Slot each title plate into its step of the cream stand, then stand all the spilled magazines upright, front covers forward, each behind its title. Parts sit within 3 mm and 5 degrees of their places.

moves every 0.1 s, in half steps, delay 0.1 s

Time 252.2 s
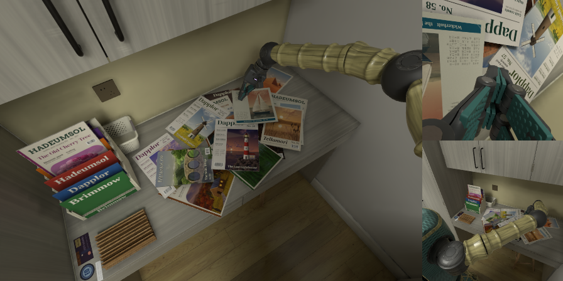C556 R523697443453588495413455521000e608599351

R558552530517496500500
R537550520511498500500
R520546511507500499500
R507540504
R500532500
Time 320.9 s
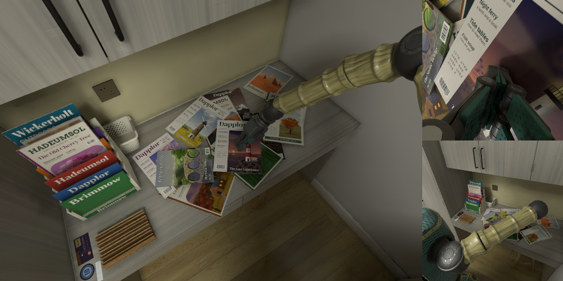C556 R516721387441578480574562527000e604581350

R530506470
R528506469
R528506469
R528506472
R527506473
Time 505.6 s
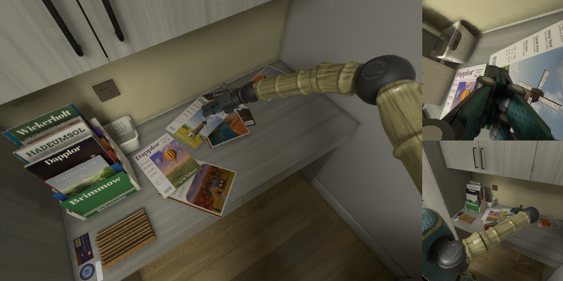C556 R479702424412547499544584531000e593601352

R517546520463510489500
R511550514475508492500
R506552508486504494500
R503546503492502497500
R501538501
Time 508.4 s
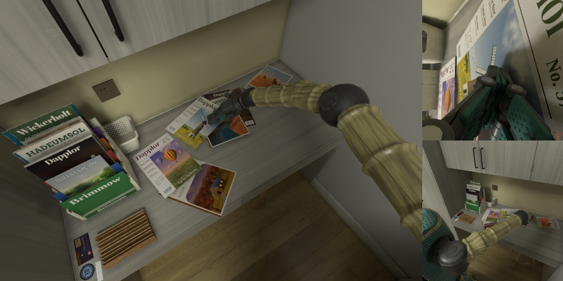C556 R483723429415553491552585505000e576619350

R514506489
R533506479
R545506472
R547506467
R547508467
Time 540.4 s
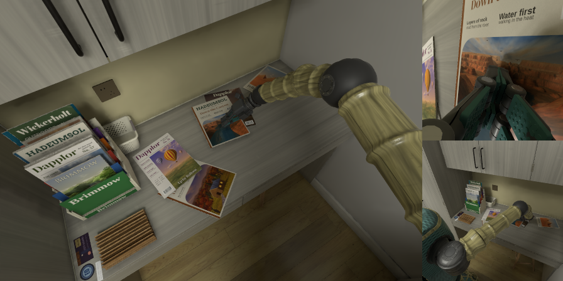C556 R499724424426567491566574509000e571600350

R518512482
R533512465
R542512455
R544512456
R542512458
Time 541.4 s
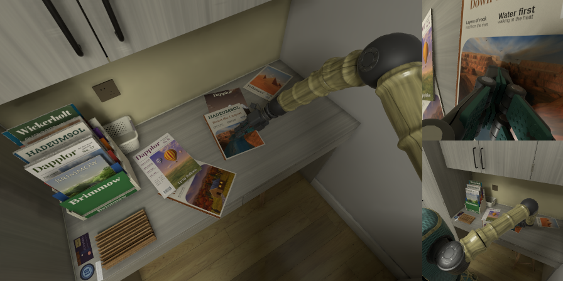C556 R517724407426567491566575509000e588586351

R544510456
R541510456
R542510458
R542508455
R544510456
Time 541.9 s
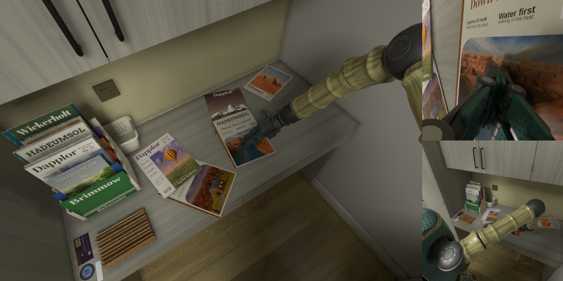C556 R527724396426567491566575509000e600581350

R544508456
R544508456
R544510456
R541510456
R542508455
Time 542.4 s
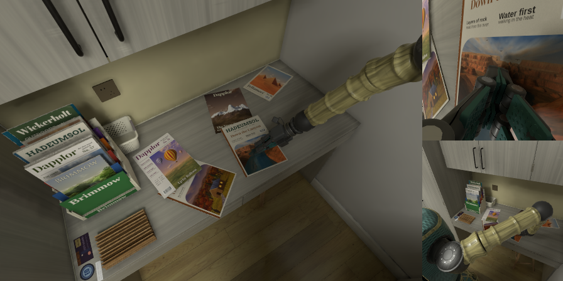C556 R538724385426567491566575509000e612578348

R542508455
R542508458
R542508458
R544508456
R542506458
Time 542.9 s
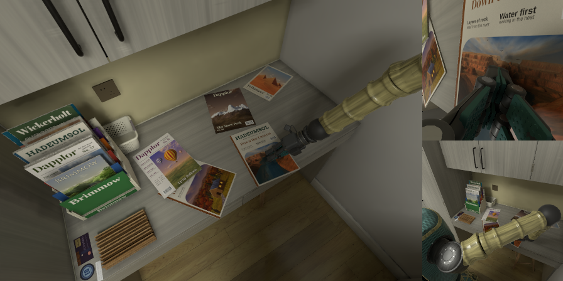C556 R549724373426567491566574509000e624575346

R538506459
R533508465
R523508475
R513508487
hold
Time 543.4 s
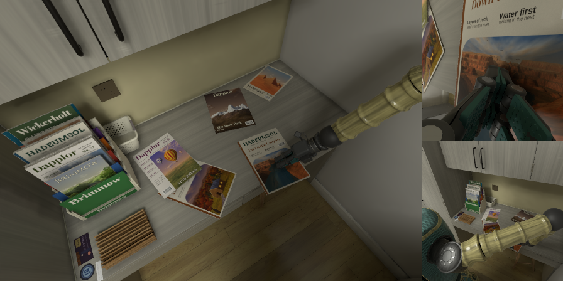C556 R557724365426567491566575509000e634574343

hold
R503486497
R510468496500500500540
R528460489500506511540
R555466479500510523540
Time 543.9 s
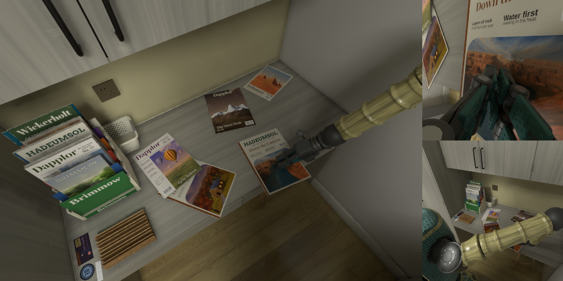C556 R559720365425566491565575508014e635571341

R581480470500514531529e609528456
R592494470499516535500e612544451
R595498470499518538500e623562439
R596498466500520540500
R589506468501518541500
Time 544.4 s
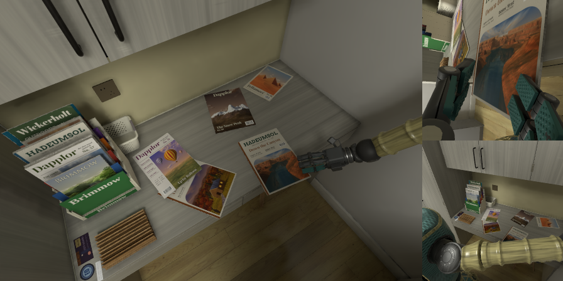C556 R582716357409540504540591500055e665579328

R578518473501514541500
R552526484501508533500e530576482
R524528493501504524500e487558516
R504528496503502520500
R501530496503502517500
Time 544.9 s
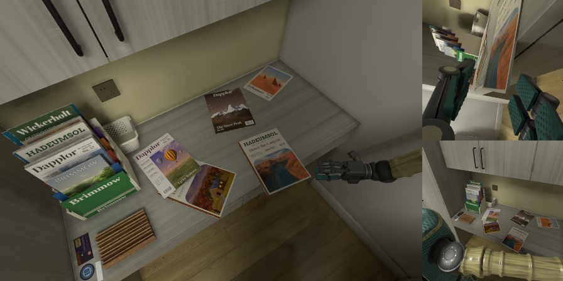C556 R597722353401511513511599498055e679599319

R486526497503500514500e446544542
R462522501503500511500e442538544
R446514506500500506500e459532530
R448506504e473518518
R453498504500500500500e476510516
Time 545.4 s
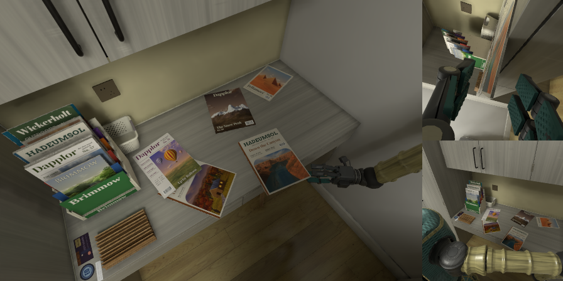C556 R589728353401500513500600500055e669610328

R463498503500500500460e477510514
R477502503500500500460
R496502501500502500460
R504502501500502500460
R504500501500500500483
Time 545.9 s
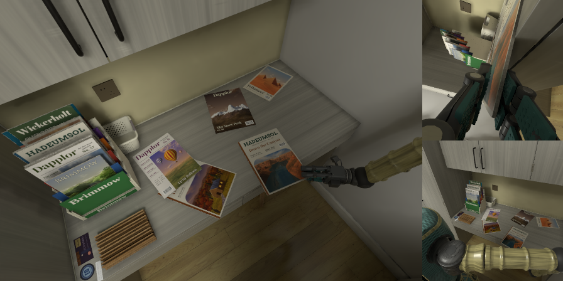C556 R583728354401500514500600500007e665611330

hold
hold
hold
R497498497
hold
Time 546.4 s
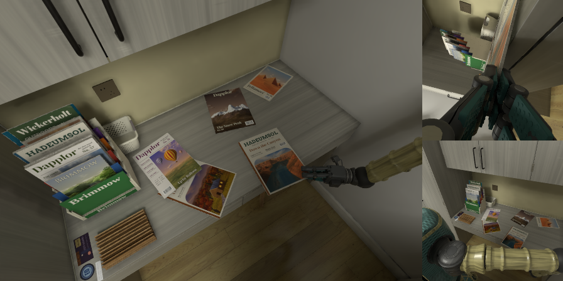C556 R583728354401500514500600500003e665611330

hold
hold
hold
R497476500503500503500
R496452499506502508500
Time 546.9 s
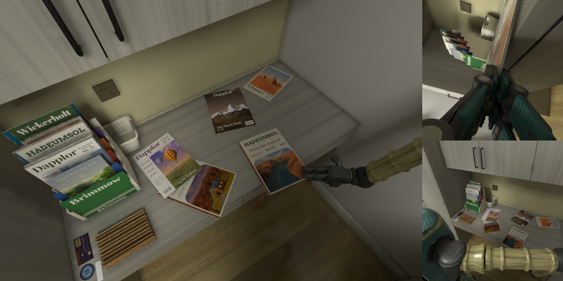C556 R583728354401500513500600500003e665611330

R493436496508504514500
R489436489508508517500
R473454476507520513500
R453478462504534507500
R443492452503540503500
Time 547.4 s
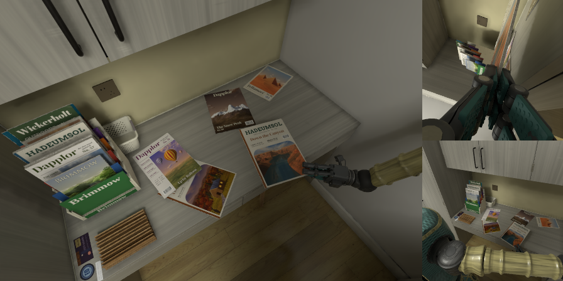C556 R578714351404490525491599507003e674607324

R439496448503542503500
R438498449501544501500
R436500450501544501500
R435502455501544501500
R432502460500542500500e418576542
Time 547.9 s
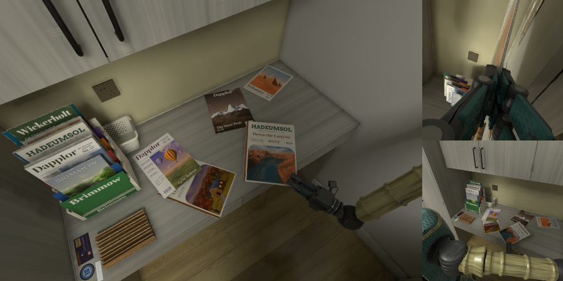C556 R560714337427489568495599511003e669624326

R431504467500542500500
R428504473500544500500
R426504477500544500500
R424504480500542500500
R424506483501542501500e405608496
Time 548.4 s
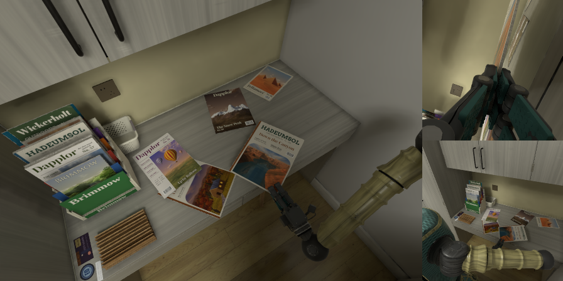C556 R544715331459491591500600510003e648643333

R428506484501540501500e428616473
R443514486499532501500e458608458
R458522489496524501500e483598446
R476532493494514500500e501580445
R487542496493506501500e513558453
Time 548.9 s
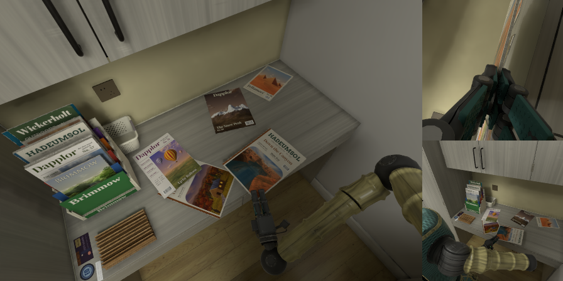C556 R528719328490495599502600505003e631672325

R496540499494502503500e518544459
R499534499496500501500e520534463
R499520499499498501500e516520476
hold
hold
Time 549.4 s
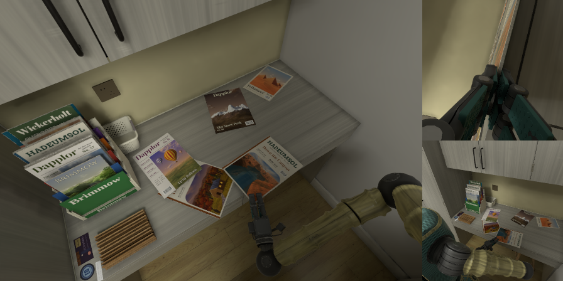C556 R528727327492500600500600500003e635683315

hold
R500500500501500499540
R500500500501500499540
R500500500500500500540
R500500500500500500528
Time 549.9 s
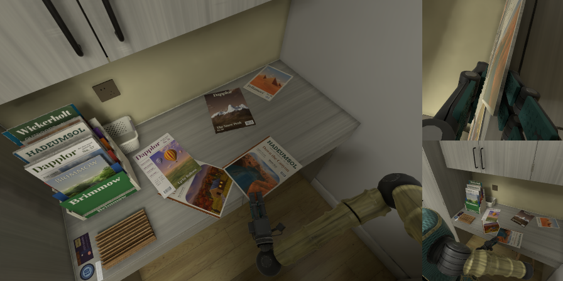C556 R528727327492500600500600500037e635684315

hold
hold
R507500504500496500500e517494497
R524498516499490499500e552484487
R547498530499484499500e585464486
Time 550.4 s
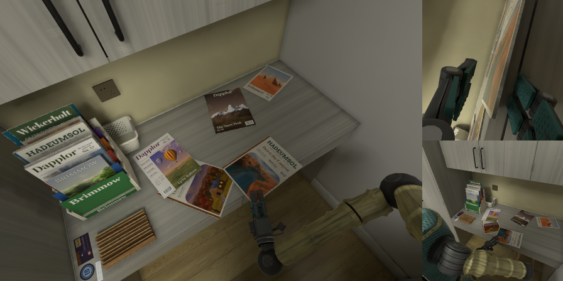C556 R529727328489500599500600500052e636683314

R564500538500476500500e599438494
R571500545501472501500e595412510
R574500548500472500500e591402511
R574498548499472499500
R574498545499472499500
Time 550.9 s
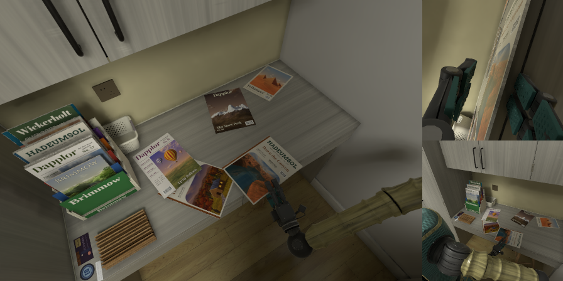C556 R546727340467500595500600500052e660665314

R574500545500472500500
R575500547500472500500
R572500547501472499500
R569500544500472497500
R561500538499476499500
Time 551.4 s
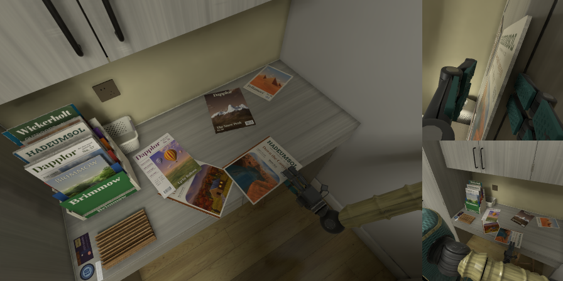C556 R566727353444500583500600501052e681643309

R544500527500484500500
R524498516500490500500
R510498507
hold
hold
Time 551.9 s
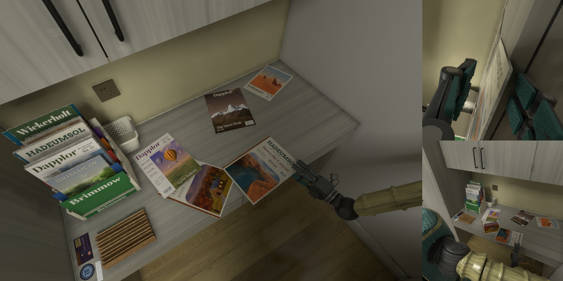C556 R575727358435500576500600500052e688633306

R499500499500500500460
R499500499500500500460
R500500500500500500460
R500498500500500500474
hold
